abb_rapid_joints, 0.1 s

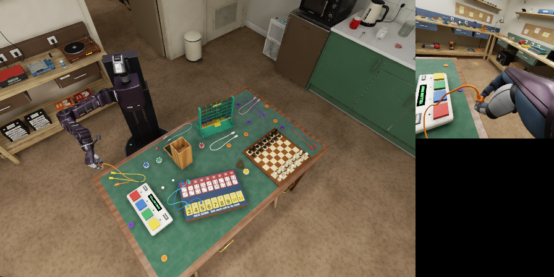R joints 110 53 -95 87 74 -57 70, 635 -228 289, 29 38 -88, 92 -37 14, 2, tips 13 29 104, 13 49 106, 5 37 55, -9 35 49, -19 35 44. Torso joints 540. Base. Camera 1446 153 1472, -56 18 -81, 30 95 0
MoveAbsJ [109.8,53.0,-94.8,87.5,74.0,-56.8,70.5], vmax, fine, tool0;
g_MoveTo 1.6;
Set_thumb [12.9,28.8,104.2];
Set_index [13.1,49.3,105.9];
Set_middle [5.3,36.8,55.0];
Set_ring [-8.8,35.1,48.9];
Set_little [-18.6,34.6,44.5];
Set_torso [540.0];
Set_base [0.0,0.0,0.0];

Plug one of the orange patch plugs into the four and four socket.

MoveAbsJ [111.6,55.5,-92.8,87.8,78.0,-54.9,75.6], vmax, fine, tool0;
g_MoveTo 0.2;
Set_thumb [13.5,35.7,102.3];
Set_index [14.6,42.3,103.0];
Set_middle [5.3,36.9,55.1];
Set_little [-18.3,34.6,44.5];
Set_base [0.1,0.1,0.0];
